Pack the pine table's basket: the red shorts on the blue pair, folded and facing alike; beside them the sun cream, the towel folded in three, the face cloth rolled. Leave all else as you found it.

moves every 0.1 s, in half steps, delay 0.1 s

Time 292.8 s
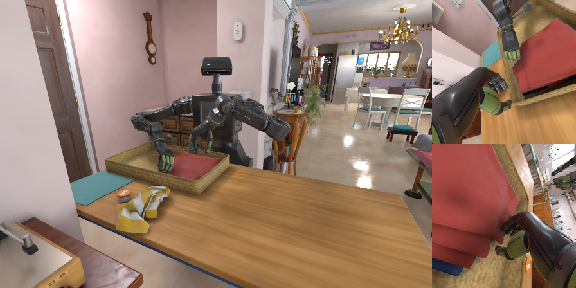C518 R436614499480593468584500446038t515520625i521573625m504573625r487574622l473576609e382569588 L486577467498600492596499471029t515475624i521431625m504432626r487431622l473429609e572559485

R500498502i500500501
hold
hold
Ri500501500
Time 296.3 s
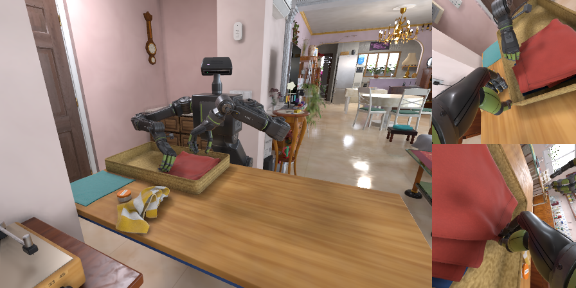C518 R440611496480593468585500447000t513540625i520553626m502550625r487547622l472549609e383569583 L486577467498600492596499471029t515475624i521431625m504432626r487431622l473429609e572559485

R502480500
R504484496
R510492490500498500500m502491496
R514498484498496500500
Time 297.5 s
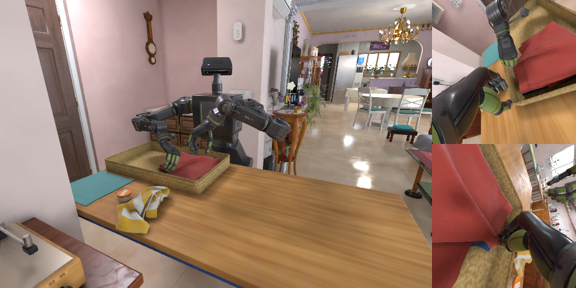C518 R446608488481591464588500453000t513539625i520552626m503550626r487547622l472549609e387569574 L486577467498600492596499471029t515475624i521431625m504432626r487431622l473429609e572559485

hold
hold
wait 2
R498498502t506533484i499480491r500501500
R496500504t504521491i500490496m501499498r499508501l499506501
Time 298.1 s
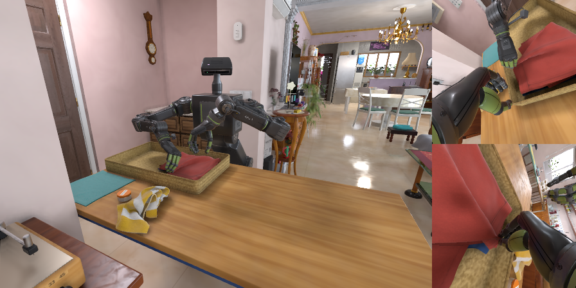C518 R447608487481591463589500454000t513539625i520552626m503550626r487547622l472549609e388569573 L486577467498600492596499471029t515475624i521431625m504432626r487431622l473429609e572559485

R494500504t502498498i501508499m501513499r499516502l498517501
R494500504t502483500i500517500m501518500r499522500l499523500
R494500504t501480500i499519499m501515500r500516500l501518499
R496500506498500502500i500515499m500512500r501507498
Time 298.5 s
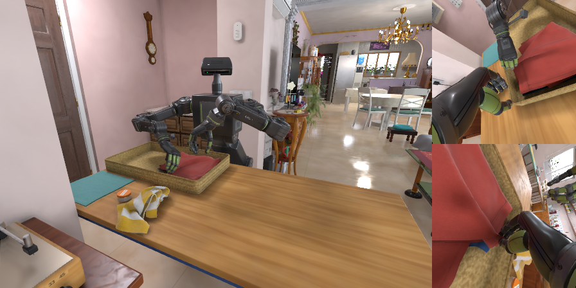C518 R446609487481591463589500454008t515537624i521558626m504561625r486561623l471564610e388569574 L486577467498600492596499471029t515475624i521431625m504432626r487431622l473429609e572559485

R496500506t500494500i500506499m500506500r501505499l501504499
R496500504i500501500m500503500
R496500504
R494498504500502500500
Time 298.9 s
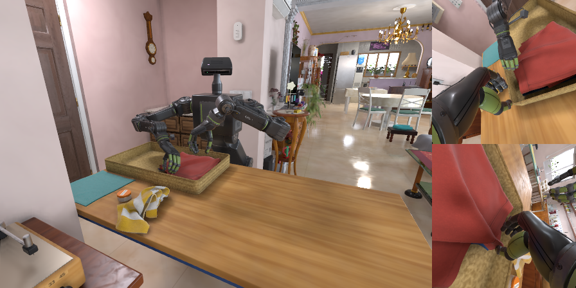C518 R445609488480591462589500454036t515521624i521573625m504572625r487571622l472574609e387569575 L486577467498600492596499471029t515475624i521431625m504432626r487431622l473429609e572559485

R494486506502502498500
R494470506502502498500
R496464506504504498500
R496464506504504498500
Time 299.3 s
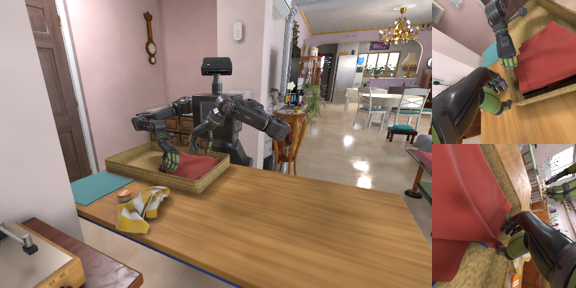C518 R444606488481591463588500453036t515521624i521572625m504572625r487572622l472575609e386568575 L486577467498600492596499471029t515475624i521431625m504432626r487431622l473429609e572559485

R496464506504502498500
R494466506504504498500
R490472502504514496500
R486478498504524492500e498484498
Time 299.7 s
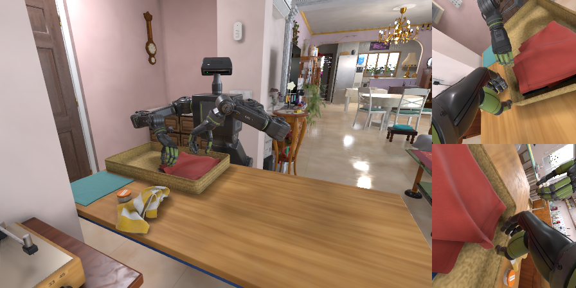C518 R443599489481592467587500451036t515521624i521572625m504572625r487572622l472575609e386564575 L486577467498600492596499471029t515475624i521431625m504432626r487431622l473429609e572559485

R482480496504530492500
R482482496504530492500
R482482496504530492500
R482480496504530492500
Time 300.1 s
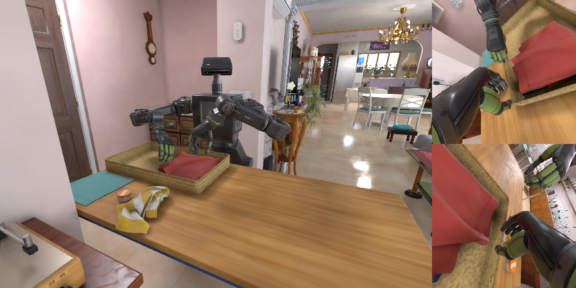C518 R439595489481595474575497434036t515521624i521572625m504572625r487572622l472575609e385562575 L486577467498600492596499471029t515475624i521431625m504432626r487431622l473429609e572559485

R482480496504530494500
R482482498506528494500
R482482498506528492500
R482480496504530492500
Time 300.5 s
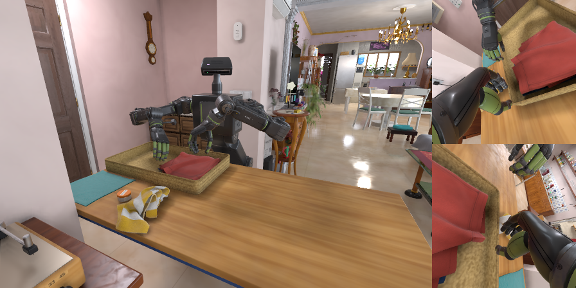C518 R435592488481597482559496419036t515521624i521572625m504572625r487572622l472575609e385560575 L486577467498600492596499471029t515475624i521431625m504432626r487431622l473429609e572559485

R484480496504530494500
R484480496504528494500
R482480496504528492500
R482482498504530492500
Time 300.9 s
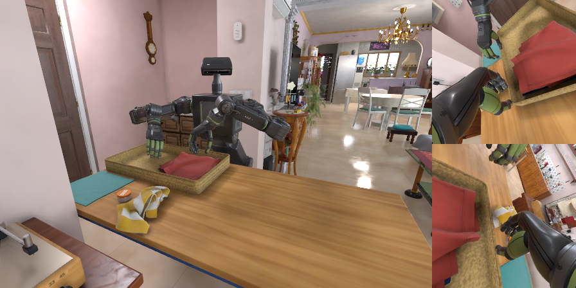C518 R432588487484598489539496408036t515521624i521572625m504572625r487572622l472575609e385558574 L486577467498600492596499471029t515475624i521431625m504432626r487431622l473429609e572559485

R482482498504530492500
R482480498504528494500
R482480496506528494500
R484482496504528494500
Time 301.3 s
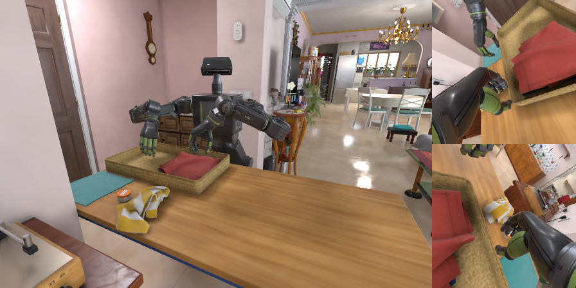C518 R428584486488599496517498402036t515521624i521572625m504572625r487572622l472575609e386556572 L486577467498600492596499471029t515475624i521431625m504432626r487431622l473429609e572559485

R490490500502518496500
hold
hold
R500498502
